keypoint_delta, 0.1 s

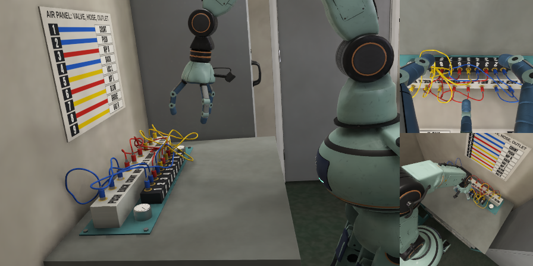R -37 217 1026, -20 98 3, -60 -9 -79, 109, tips 0 -63 147, 54 32 147, -54 31 147. Base. Camera 1271, -3 26 96, 99 11 0

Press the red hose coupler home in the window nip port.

R475500503492499483513502513t500514500i490494500m510495500
